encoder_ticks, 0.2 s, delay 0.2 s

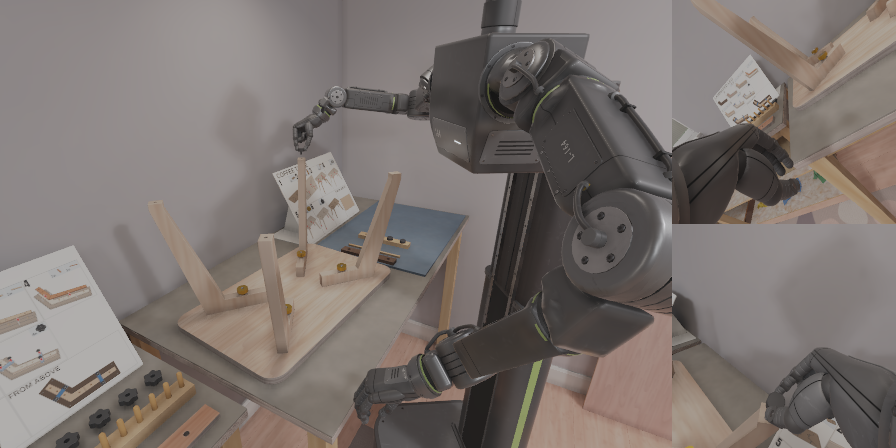R joints -39 70 43 109 79 -53 34, 435 -473 374, 16 41 -90, 93 -36 0, 9, tips 14 21 105, 14 49 107, 5 38 53, -9 36 47, -18 35 43. L joints 27 69 -101 105 -56 -38 125, 301 281 61, 19 -5 -98, -93 29 -20, 13, tips 13 -27 104, 17 -52 106, 3 -52 105, -11 -52 102, -23 -54 92. Torso joints 897. Base. Camera 394 726 605, -6 -92 -39, -100 7 -1
1600,2847,2539,3289,2950,1440,2433,9,14,21,105,14,49,107,5,38,53,-9,36,47,-18,35,43,2350,2832,900,3245,1410,1618,3468,13,13,-27,104,17,-52,106,3,-52,105,-11,-52,102,-23,-54,92,897,0,0,2048

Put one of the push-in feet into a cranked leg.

1601,2847,2528,3287,2947,1450,2433,0,15,36,101,16,33,101,5,38,53,-9,36,47,-18,35,42,2350,2832,900,3245,1410,1618,3468,13,13,-27,104,17,-52,106,3,-52,106,-11,-52,102,-23,-54,92,897,0,0,2048
